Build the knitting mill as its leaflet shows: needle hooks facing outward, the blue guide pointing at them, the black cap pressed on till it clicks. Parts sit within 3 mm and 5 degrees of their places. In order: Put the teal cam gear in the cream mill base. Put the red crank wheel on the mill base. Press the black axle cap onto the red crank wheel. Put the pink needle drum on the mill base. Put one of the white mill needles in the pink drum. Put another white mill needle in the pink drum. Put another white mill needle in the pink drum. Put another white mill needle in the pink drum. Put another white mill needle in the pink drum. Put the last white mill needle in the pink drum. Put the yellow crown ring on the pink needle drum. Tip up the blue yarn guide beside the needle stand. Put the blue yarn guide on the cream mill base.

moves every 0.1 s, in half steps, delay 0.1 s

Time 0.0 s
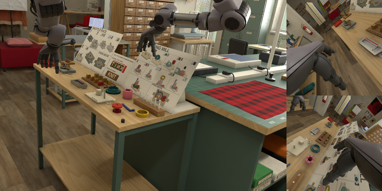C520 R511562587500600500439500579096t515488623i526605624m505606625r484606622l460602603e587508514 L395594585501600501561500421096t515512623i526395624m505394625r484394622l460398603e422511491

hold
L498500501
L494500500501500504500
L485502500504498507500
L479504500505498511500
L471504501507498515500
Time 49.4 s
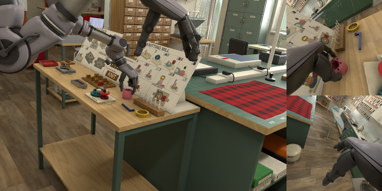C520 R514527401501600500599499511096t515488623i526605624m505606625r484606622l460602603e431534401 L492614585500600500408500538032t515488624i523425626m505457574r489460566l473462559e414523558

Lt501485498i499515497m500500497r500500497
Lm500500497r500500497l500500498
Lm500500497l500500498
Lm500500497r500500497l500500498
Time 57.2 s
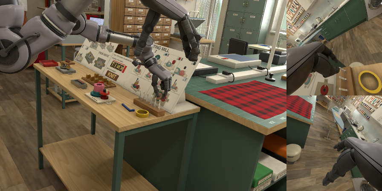C520 R514527401501600500599499511096t515488623i526605624m505606625r484606622l460602603e431534401 L530600538511599494415512551005t515468624i522439625m505457574r489460566l473463560e434528531

L498500501
hold
hold
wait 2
L500514500
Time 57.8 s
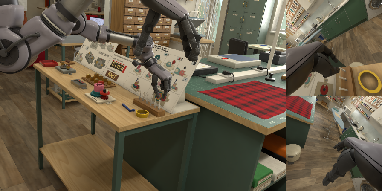C520 R514527401501600500599499511096t515488623i526605624m505606625r484606622l460602603e431534401 L530600539511599494415512551005t515468624i522439625m505456574r489460566l473463559e434528531

L500526500
L502524499
L502516499
L500510500
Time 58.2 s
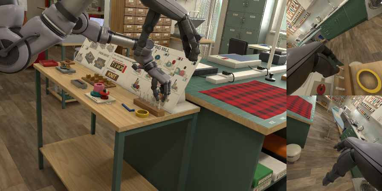C520 R514527401501600500599499511096t515488623i526605624m505606625r484606622l460602603e431534401 L530605538511599494415512551005t515468624i522439625m505456574r489460566l473463559e436527531

hold
hold
Lt500498500i500501500
Lt500495500i500505500
Lt500495500
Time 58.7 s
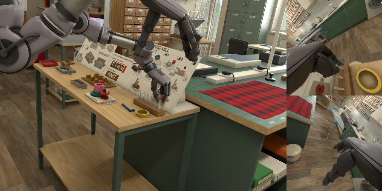C520 R514527401501600500599499511096t515488623i526605624m505606625r484606622l460602603e431534401 L530605538511599494415512551005t515468624i522439625m505456574r489460566l473463559e437527531

Lt500495500i500505500
Lt500495500i500505500
Lt500496500i500505500
Li500505500
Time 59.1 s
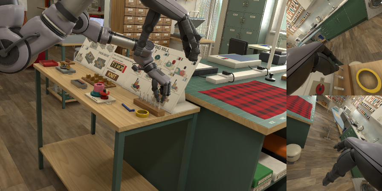C520 R514527401501600500599499511096t515488623i526605624m505606625r484606622l460602603e431534401 L530605539511599494415512551000t515462625i521445626m505456574r489460566l473463559e437527531

Lt501497499i500503499m500500499r500500499
Li500503498m500500498r500500498l500500499
Li500502498m500500497r500500497l500500498
hold
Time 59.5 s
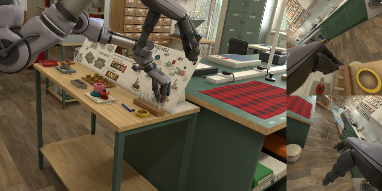C520 R514527401501600500599499511096t515488623i526605624m505606625r484606622l460602603e431534401 L530605539511599494415512551000t515461625i521447626m505456573r489460565l473463559e437527531

L500496500
L500484500
L500474500
L500468500
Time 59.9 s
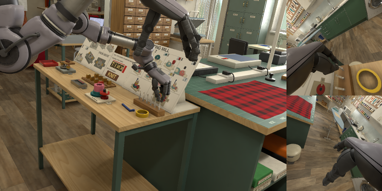C520 R514527401501600500599499511096t515488623i526605624m505606625r484606622l460602603e431534401 L530604538511599494415512551000t515461624i521446625m505456571r489460563l473463557e436527531

L500464500
L500456500
L498444501
L493422504500494500500
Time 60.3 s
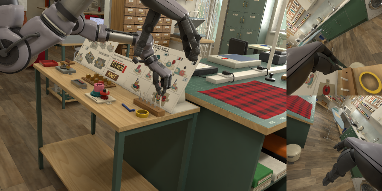C520 R514527401501600500599499511096t515488623i526605624m505606625r484606622l460602603e431534401 L530596538511599494415512551000t515461624i521446625m505456571r489460563l473463557e432528531

L481410512500486500500
L444440528498466501500
L409480545498446501500
L387502554500434500500
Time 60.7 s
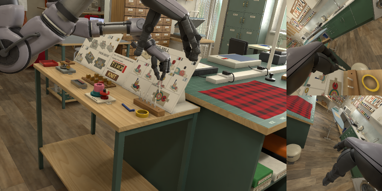C520 R515527401501600500599499511096t515488623i526605624m505606625r484606622l460602603e431534401 L525579542512599496409512539000t515461624i521446625m505456571r489460563l473463557e420531533

L389506555500432500500
L389508555500432500500
L389510555502432499500
L391510553502434499500
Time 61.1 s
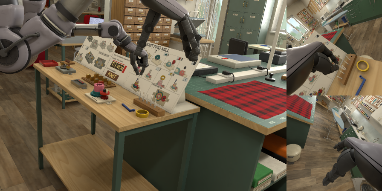C520 R514527401501600500599499511096t515488623i526605624m505606625r484606622l460602603e431534400 L500580554511599501401512490000t515461624i521446625m505456571r489460563l473463557e392532533

L391510553502434499500
L389510555502432499500
L391510555503432501500
L399512552503438501500
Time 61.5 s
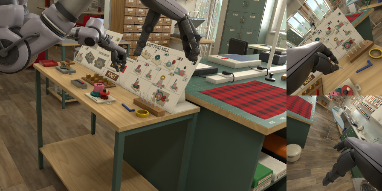C520 R514527401501600500599499511096t515488623i526605624m505606625r484606622l460602603e431534401 L476581566510599507418512444000t515461624i521446625m505456571r489460563l473463557e372527533

L412514546502446499500
L441524531500464500500
L473530515501482502500
L491526505
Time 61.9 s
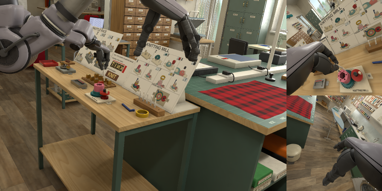C520 R514528401501600500599499511096t515488623i526605624m505606625r484606622l460602603e431534401 L458584575507599510445512417000t515461624i521446625m505456571r489460563l473463557e363522536

L498516501
L498508501
hold
hold
